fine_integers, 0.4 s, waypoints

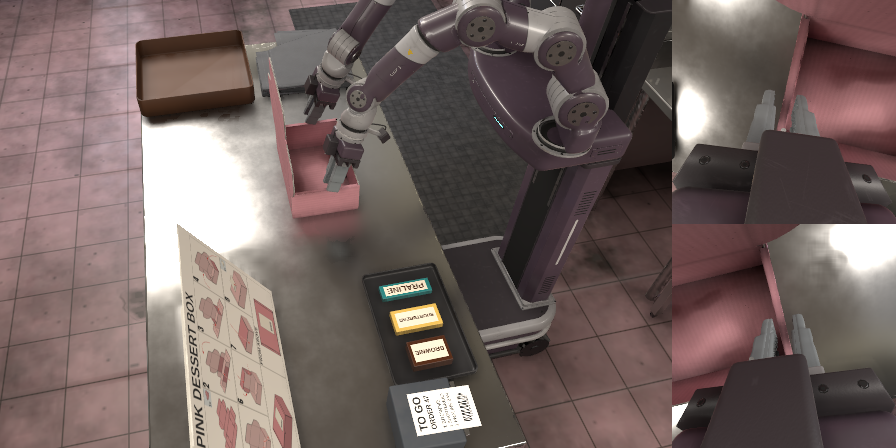R 564 -129 105, 34 -14 -93, -7 -99 12, 20. L 566 113 101, 34 15 -93, 2 -99 -16, 22. Base. Camera 791 1061 1086, -16 -63 -76, -97 23 1
56424,-12861,10460,29572,-748,5323,2017,56563,11300,10086,-29372,109,-5238,2187,0,0,0

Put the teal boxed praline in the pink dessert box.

54917,-20333,14663,31251,-352,4647,2913,51930,19555,11480,-30431,285,-4159,3538,7,-5,-3
